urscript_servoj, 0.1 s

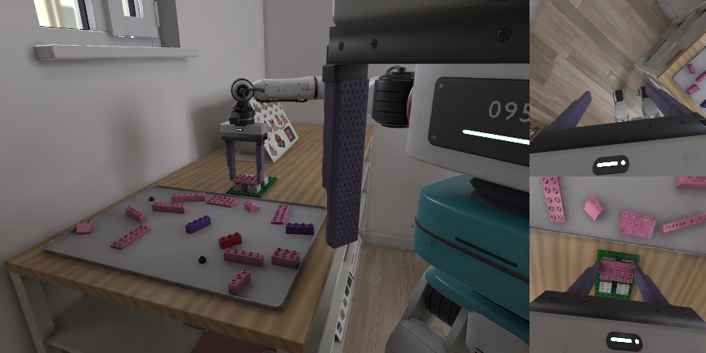R joints 91 119 -90 97 -91 91 -62, 191 -652 48, 1 -1 -100, 64 -77 1, 79. L joints 113 26 -81 91 -68 108 -111, 428 104 263, 0 0 -100, 0 -100 0, 128. Torso joints 279. Base. Camera 582 201 386, -44 -83 -34, -88 48 -3
servoj([1.5951, 2.0752, -1.5724, 1.6994, -1.5835, 1.5849, -1.0746]) # right
rq_move(98) # right
servoj([1.9772, 0.4624, -1.4100, 1.5812, -1.1853, 1.8931, -1.9292]) # left
rq_move(0) # left
set_torso([0.279])
set_base([0.000, 0.000, 0.0000])

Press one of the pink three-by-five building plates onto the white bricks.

servoj([1.5939, 2.0753, -1.5781, 1.6994, -1.5837, 1.5781, -1.0747]) # right
rq_move(117) # right
set_base([0.000, 0.000, -0.0003])
